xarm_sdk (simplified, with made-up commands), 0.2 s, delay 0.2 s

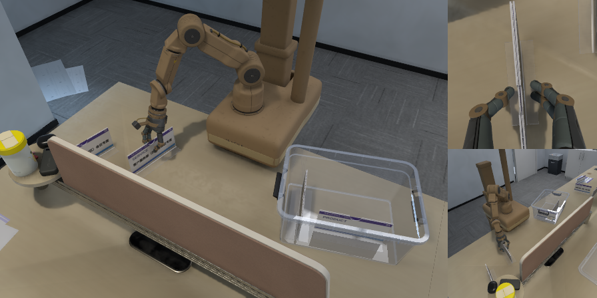R 318 -240 70, 33 -8 -94, -25 -97 0, 23, tips 0 -19 122, 10 18 123, -10 19 123. Camera 955 431 949, -61 -36 -71, -50 87 -1
arm.set_servo_cartesian([318.1, -240.3, 70.4, -179.9, -19.8, -14.6])
arm.set_gripper_position(187)
arm.move_thumb(0.0, -19.2, 121.7)
arm.move_index(9.7, 18.3, 122.8)
arm.move_middle(-9.7, 18.8, 122.9)

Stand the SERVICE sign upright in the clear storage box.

arm.set_servo_cartesian([318.2, -240.5, 70.7, -180.0, -19.9, -14.6])
arm.set_gripper_position(119)
arm.move_thumb(0.0, -15.2, 121.7)
arm.move_index(9.7, 14.3, 122.8)
arm.move_middle(-9.7, 13.8, 123.0)
